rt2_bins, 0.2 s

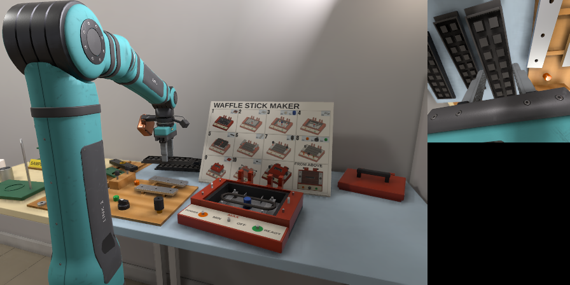R 602 14 74, 0 0 -100, -100 5 0, 50. Camera -349 -310 368, 96 14 -24, 14 -99 -2

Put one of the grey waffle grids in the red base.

0 103 106 145 128 128 121 197
